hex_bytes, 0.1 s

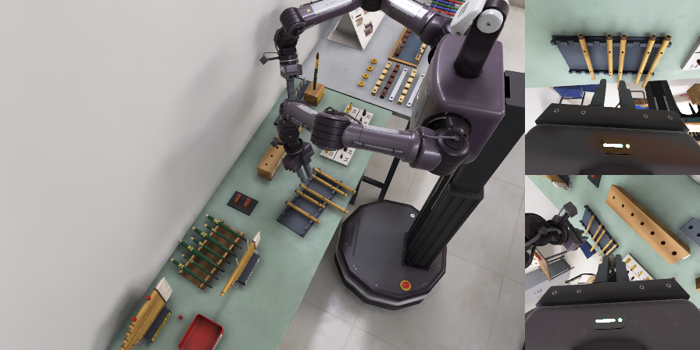R 77 1174 1104, 9 80 -59, -15 60 79, 10. L 124 1310 844, 33 90 -30, 66 1 75, 22. Base. Camera 2220, -2 84 55, 100 3 0

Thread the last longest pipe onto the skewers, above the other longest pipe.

8037F68038037FF7F7FFE85E8378C97E17FB7D0CC0800800800
